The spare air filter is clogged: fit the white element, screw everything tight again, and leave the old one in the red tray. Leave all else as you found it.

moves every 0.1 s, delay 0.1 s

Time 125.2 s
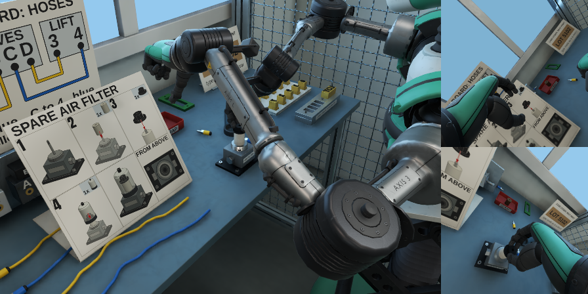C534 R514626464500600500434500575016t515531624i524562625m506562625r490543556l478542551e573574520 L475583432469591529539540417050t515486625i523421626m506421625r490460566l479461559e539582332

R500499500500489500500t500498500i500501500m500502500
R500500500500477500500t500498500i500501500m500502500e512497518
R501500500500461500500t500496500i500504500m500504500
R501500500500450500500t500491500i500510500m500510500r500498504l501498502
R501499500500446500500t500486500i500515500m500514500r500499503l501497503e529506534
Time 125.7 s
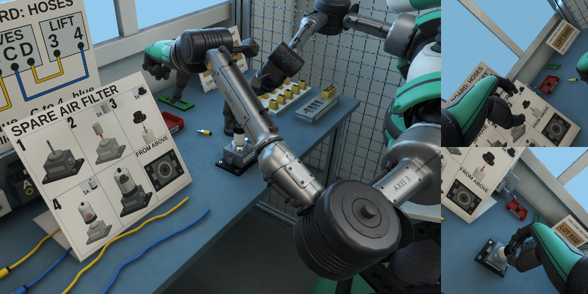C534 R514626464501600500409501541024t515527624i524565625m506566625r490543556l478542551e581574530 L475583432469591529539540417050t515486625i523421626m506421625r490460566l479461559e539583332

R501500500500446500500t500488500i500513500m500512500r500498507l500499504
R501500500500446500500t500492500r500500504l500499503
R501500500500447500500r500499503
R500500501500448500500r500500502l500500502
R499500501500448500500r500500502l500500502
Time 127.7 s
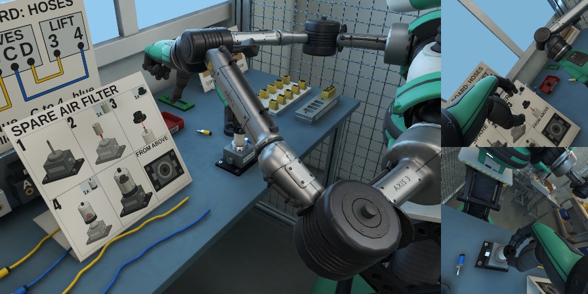C534 R513626464500600501546501411020t515529625i524562626m506565626r490541566l479539559e574586522 L475583432469591529539540417050t515486625i523421626m506421625r490460566l479461559e539582332

R501500501498558501500t502513495i498493497m500491495r500500497l500500497e535501545
R501500500498558501500t503521492i498491496m500487494l501500497
R501499500498556501500t503520493r500500497
R502499500498553501500i499489497m499485495r500500497l501501498e524480522
R502499500498551501500m499485494l501501498
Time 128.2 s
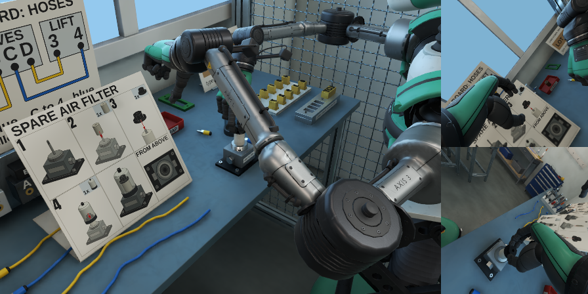C534 R513627464500600501451501413018t514530623i524561625m507566626r490541563l479539556e589583539 L475583432469591529539540417050t515486625i523421626m506421625r490460566l479461559e539582332

R502499499499550501500t504519494r500500497l500500498e507483505
R502499499499550500500t503520493m500486494r500500497l500500498e498493498
R502499499499553500500
R501499499499556500500t503519494r500501497l500501498
R501499499500557500500e473488473
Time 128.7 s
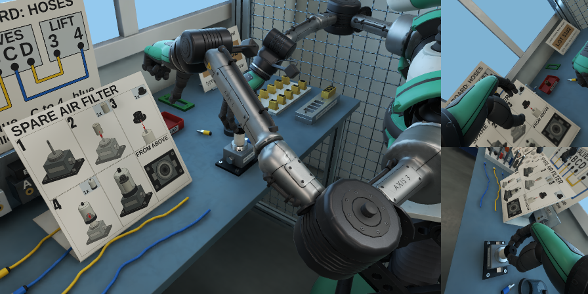C534 R513627464500600499401500484018t514531623i525561626m507566626r490541559l479540553e587577537 L475583433469591529539540417050t515486625i523421626m506421625r490460566l479461559e539582332

R501499499500557500500
R501499499500558500500i497490496r499501499l500501499e468485458
R500499500500556500500
R501499499501538500500
R501499499501517500500
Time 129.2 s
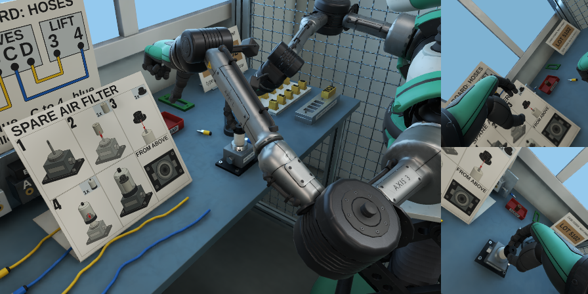C534 R513627464500600499430501572017t514531624i524560625m507566626r490542557l478541551e574573520 L475583432469591529539540417050t515486625i523421626m506421625r490460566l479461559e539582332

hold
hold
Rt502514496i499494498m499489496r500501499l500500499
R501499500500499500500t501507498i499497499m500494498
R501499500500496500500t500501500i500499500m500499500r500499500l500500501
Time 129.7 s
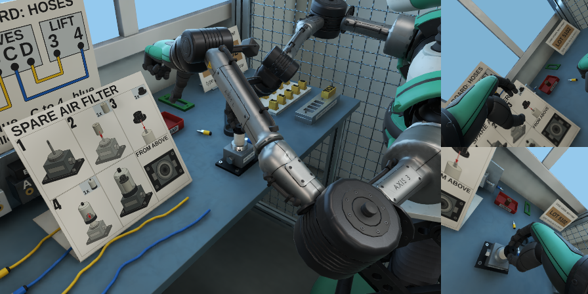C534 R513627464500600500435500576017t514531624i524561625m506566627r490543556l478542551e573573519 L475583433469591529539540417050t515486625i523421626m506421625r490460566l479461559e539582332

R501499500500493500500t500499500i500501500m500501500r500499501l500500501
R501499500500490500500t500498500i500501500m500502500
R501499500500481500500t500498500i500501500m500503500
R501499500500465499500t500497500i500502500m500503500e518498526
R501500500500452499500t500492500i500509499m500507499r500500502l501500501
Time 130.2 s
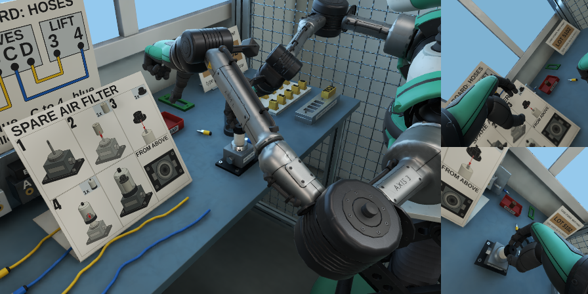C534 R514627464500600500420500560022t514529624i524563626m506568627r490542557l478542552e577573525 L475583432469591529539540417050t515486625i523421626m506421625r490460566l479461559e539582332

R501500501500447500500t501487501i500514500m500510499r500497503l501498505
R501500501500446500500t501487500i500515500m500511499r500499506l501499504e529508532
R500499500500446500500t501491500m500507499r500500504l500499502
R500499500500447500500r500500503l501499503
R500500500500448500500r500500502
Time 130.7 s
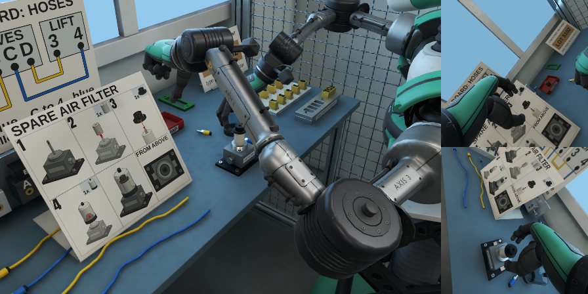C534 R514626464501600501404501473051t515514624i524580625m506580625r490541562l478540556e589577540 L476583433469591529539540417050t515486625i523421626m506421625r490460566l479461559e539582332

R499500501500448500500r500500502l501499503
R499500501500449500500r500500502
R499500500500449499500r500500502
R499500500500448499500l500500501
R499500499500446499500
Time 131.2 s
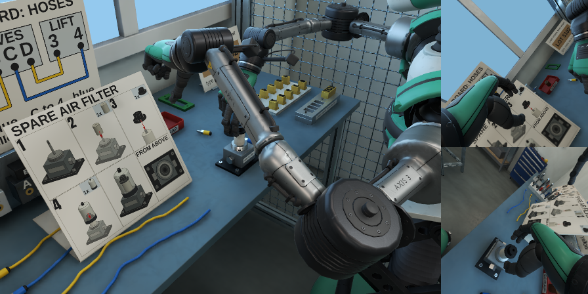C534 R514627464500600501453501412053t515513624i524580625m506581625r490540565l479539559e588584538 L476583433469591529539540417050t515486625i523421626m506421625r490460566l479461559e539582332

R500500499500446499500e469505465
R500500499501446499500t500504500i500496500m500497500
R500499500501446499500t500505500i500495500m500495500
R500499500501450499500t500508500i500492500m500492500
R500499500501464499500t500511500i500488500m500489500
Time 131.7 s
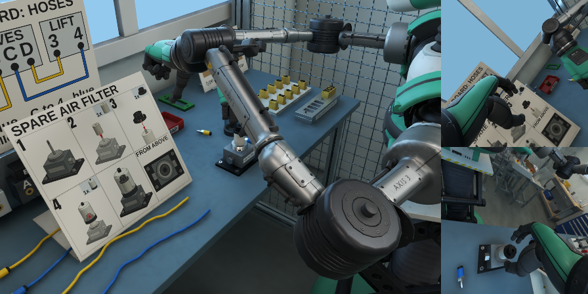C534 R513626464500600499551499414045t515517624i524577625m506577625r490540566l479539560e571587516 L475583433469591529539540417050t515486625i523421626m506421625r490460566l479461559e539582332

R501499500502480500500t500510500i500488500m500489500
R501500501502494500500t500509500i500488500m500489500e497494494
R501500501501508500500t500509500i500494500
R500500501500530500500t500507500i499495500m500495500
R500500500500548501500t501500500i499498500m500500499
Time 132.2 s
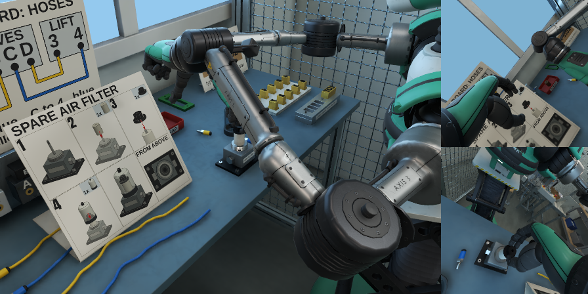C534 R513626464500600500564500424018t514529625i524562626m506563625r490540566l479539560e570586515 L476583432469591529539540417050t515486625i523421626m506421625r490460566l479461559e539583332

R501500500499556501500t502508497i499494498m500497498r500500498l500501499e532505551
R501500500499558501500t503516494i498490496m500493497r500500497l501500497
R501500500498558501500t503521493i498488496m499491497
R501500500498557501500r500500497l501501497e532488534
R501499500498554501500t504521493i498487496m499491497r500500497l501500497
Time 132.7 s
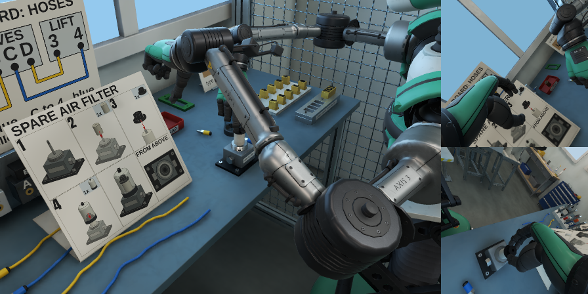C534 R513627464501600501474501404015t514530624i524561625m506560624r490540563l479539557e586585537 L476583432469591529539540417050t515486625i523421626m506421625r490460566l479461559e539583332

R502499500499551501500
R502499499499550501500r500500497l500500498
R502499499499550501500e501490500
R501499499499552501500i497486495m500491496r500501497l500500498
R501500499500555501500
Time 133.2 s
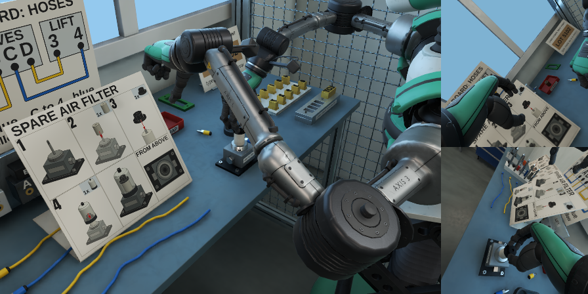C534 R513627464501600500408501460015t513531623i525561626m505561625r490540559l479540554e589578540 L475583432469591529539540417050t515486625i523421626m506421625r490460566l479461559e539583332

R501499499500557501500t505519494r500501498l500501498
R501499499500558501500e470490467
R500499499500558500500e469486461
R500500499500557500500r500501499l500501499
R500499499501544501500e477497465
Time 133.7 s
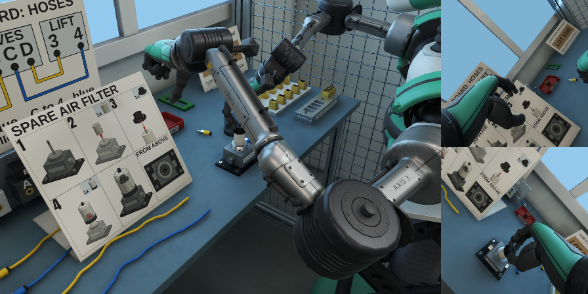C534 R513627464501600499416501554015t515531624i524561626m506560624r490541557l478541552e576573524 L476583433469591529539540417050t515486625i523421626m506421625r490460566l479461559e539582332

R501499499501523500500
Rt503519493r499502499l500501500
hold
Rt502512496i498489496m500494497
R500499499500499500500t502509497i498492497m500496498
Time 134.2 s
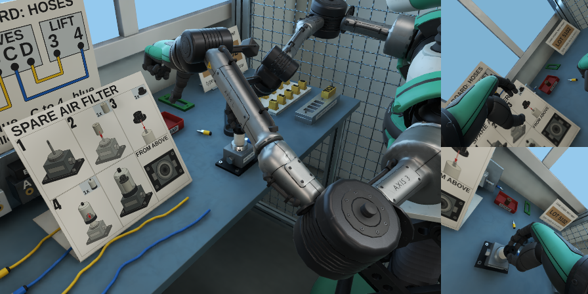C534 R514627464500600500436500576015t515531624i524561626m505560624r490543556l478542551e573574519 L476583433469591529539540417050t515486625i523421626m506421625r490460566l479461559e539582332

R500499499500497500500t500503499i499498499m500499499r500499500
R501499499500494500500t500500501i500501500m500501500
R501499499500490500500t500499500i500501500m500501500
R500499499500484500500t500498500i500501500m500502500
R500500500500470500500t500497500i500502500m500502500e516497523
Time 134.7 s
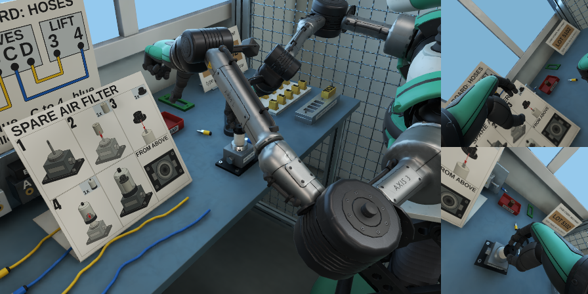C534 R514627464501600500428501569018t515530624i524563626m505562625r490542556l478542551e574573520 L476583432469591529539540417050t515486625i523421626m506421625r490460566l479461559e539582332

R500500500500456500500t500494500i500508499m500506500r500499502l500499501
R501500500501448500500t500489500i500513499m501513500r500499504l501498505
R502500500501446500500t500485500i499515499m501519500l500499503e529509534
R501500500500446500500t500490500i499510500m501512500r500499507l501498505
R500499501500447500500r500499505l501499504
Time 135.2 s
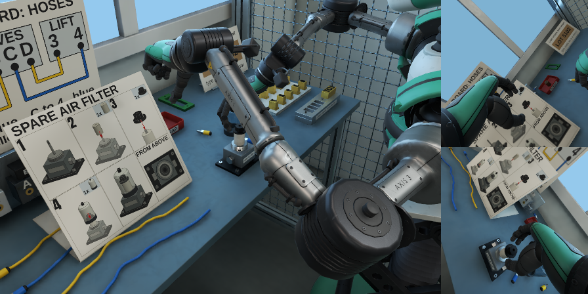C534 R514627464501600501401501487050t515515624i524579625m506581625r490541561l478540555e587576537 L476583432469591529539540417050t515486625i523421626m506421625r490460566l479461559e539583332

R499499501500448500500r500499505
R500500501500449499500r500500502
R499500501500449499500r500500502l500500502
R499500500500449499500r500500501
R499500500500448499500
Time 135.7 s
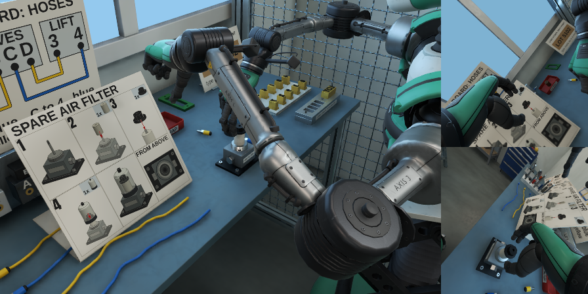C534 R513627464500600501441501419052t515514624i523580625m506581625r490540566l479539559e589582540 L476583432469591529539540417050t515486625i523421626m506421625r490460566l479461559e539582332

R500500500500447499500e475512475
R500500500500446499500
R500500499501446499500t500502500i500498500m500498500
R500500499501446499500t500505500i500495500m500496500
R500500499501447499500t500507500i500493500m500494500e470491450
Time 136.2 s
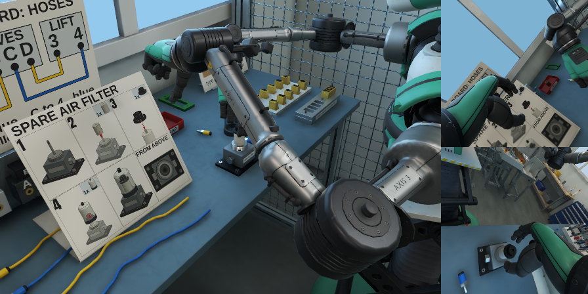C534 R513627464499600500538500407049t515515624i523578625m506579625r490540566l479539560e574588522 L476583433469591528539540417050t515486625i523421626m506421625r490460566l479461559e539582332

R500499500501459499500t500511500i500489500m500490500
R501499500502475499500t500511500i500488500m500489500
Rt500510500i500488500m500489500
R501500501501503500500t500509500i500495500m500489500
R500500501500524500500t500502500i500495500m500496500
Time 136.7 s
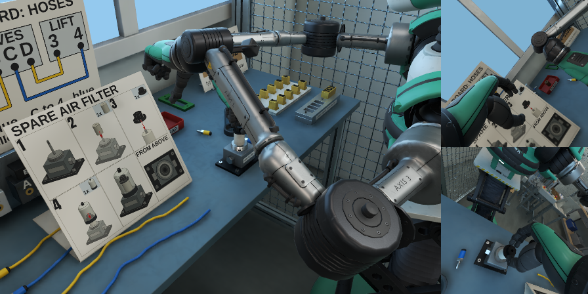C534 R513627464500600500569500428020t514528624i523563625m506564625r490540566l479539560e569585511 L476583432469591529539540417050t515486625i523421626m506421625r490460566l479461559e539582332

R500500500500544501500t501496500m500496500e522507543
R501500501499555501500t502506498i500496499m500499499r500500499l500500499
R502500501499557501500t503516495i499493497m500495498r500500497l500500497e535501550
R501500501498558501500t503524493i498490496m499492496l501500497
R501500500498558501500t502521493i498489496m499490496r500500497
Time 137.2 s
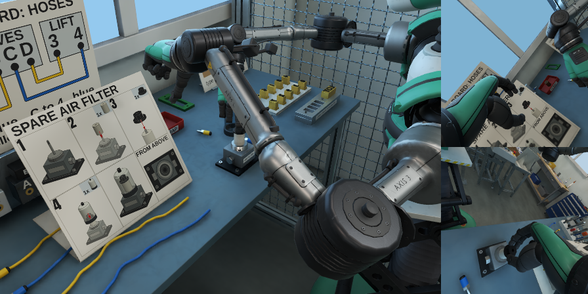C534 R513627464500600501490501401017t515530624i524562625m506562625r490540564l478539557e582586533 L476583433469591529539540417050t515486625i523421626m506421625r490460566l479461559e539582332

R501500500498555501500i498488496r500500497l501501498e528483527
R501499499498552501500i498487496m500490496l501501498
R501499499499550501500r500500497l500500498
R501499499499550501500r500500497l500500498e503490502
R501499499499551500500
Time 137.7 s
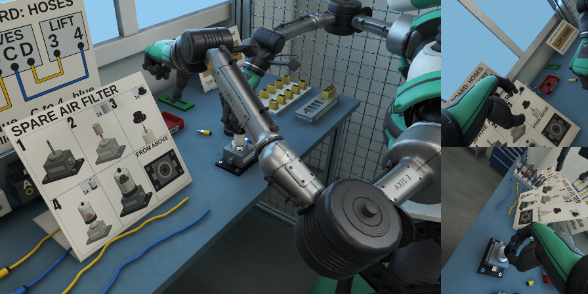C534 R513627464501600500415501448016t514531623i524561626m507562625r490540560l479540554e590578541 L475583432469591529539540417050t515486625i523421626m506421625r490460566l479461559e539582332

R501499499499554500500t503519494m499489495r500501497l500501498
R501499499500556501500
R500499499500557501500
R500499499500558501500r500501499l500501498e468486461
R500500500500558500500
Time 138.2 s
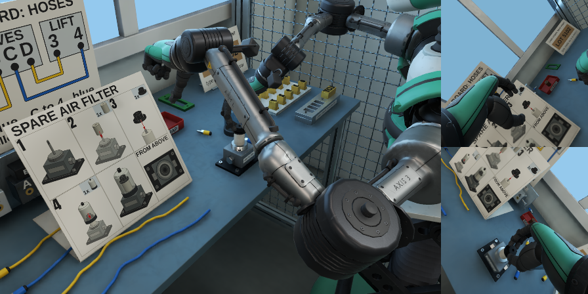C534 R513627464500600498408501540015t514531624i524560625m506562625r490541557l478541552e580575529 L476583433469591529539540417050t515486625i523421626m506421625r490460566l479461559e539582332

R500499500501550500500e474492460
R501499500501529500500i498490496m500489495r499501499
R501499500
Rt504518494r500501499
Rt503513497i498493498m499492497
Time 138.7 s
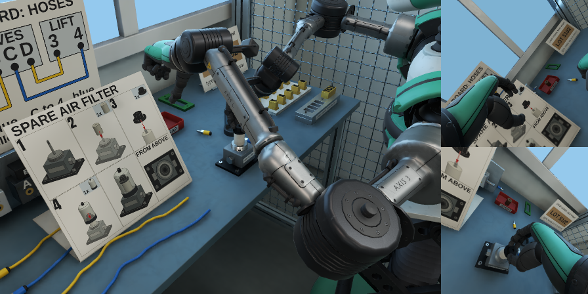C534 R513627464500600500435500576015t514531624i524560625m507562625r490542556l478542551e573573519 L475583433469591529539540417050t515486625i523421626m506421625r490460566l479461559e539582332

Rt502511497i498494498m499493497
R501499499500498500500t500505499i499497499m500497499
R501499500500495500500t499500500i501500500m501500500
R501499500500492500500t499499500i501500500m501501500
R500500500500488500500t499498500i500501500m500502500
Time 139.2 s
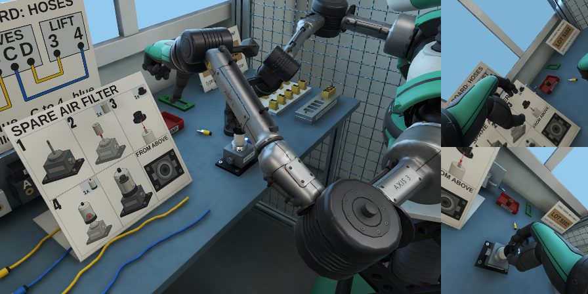C534 R513627464500600500431500572018t515529624i525562626m507563625r490543556l478542551e574573520 L475583433469591529539540417050t515486625i523421626m506421625r490460566l479461559e539582332

R500500499500475500500t500498499i500502499m500502499
R500500500501459499500t500496499i500505499m500504499r499499501
R501500500501449499500t500490500i500512500m500510500r500499502l500499501e528503537
R502500501500447500500t500485501i499516501m500514501r500498506l501498505
R502499500500446500500t500488501m500512501r500499505l500499504
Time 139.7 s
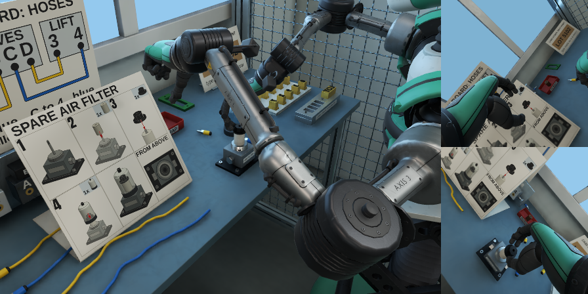C534 R514627464501600500401501512038t514520624i524573625m507573625r490541558l478541552e583574534 L476583433469591529539540417050t515486625i523421626m506421625r490460566l479461559e539582332

R501499500500446500500i499507500l501499506e524510524
R499499500500448500500t501498500r500500502
R499500501500450500500r500500502l501499504
R499500501499450500500r500500502l500500502
R499500501499450499500r500500502
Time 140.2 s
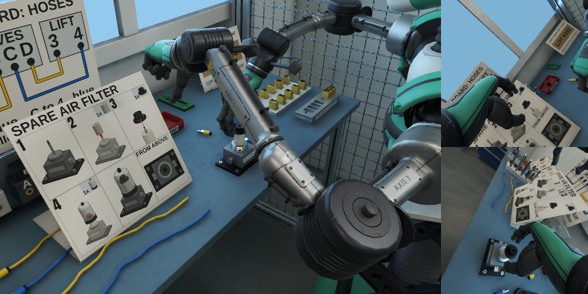C534 R514627464500600501429501430052t515513624i523580626m507580625r490541563l479539559e590581540 L476583432469591529539540417050t515486625i523421626m506421625r490460566l479461559e539582332

R499500500500449499500r500500502l500500501
R500500500500447499500r500500502
R500500499500446499500e472509470
R500500499500446499500
R499499499501446500500t500505500i500495500m499495500
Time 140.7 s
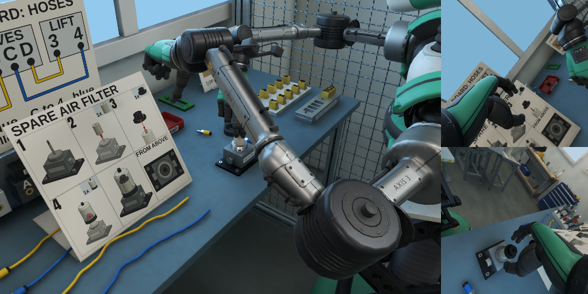C534 R513627464500600500512500401052t515513624i523580626m507580625r490541566l479539560e578587528 L476583433469591529539540417050t515486625i523421626m506421625r490460566l479461559e539582332

R500500500501446500500t500509499m499495499l500500499
R500499500502454499500t500502500i500498500m500498500l501500500
R500499500502469499500t500504500i500495500m500495500e484490467
R500499500502483500500t500508501i500490500m500490501
R501499501501493500500t500511500i500488500m500488500
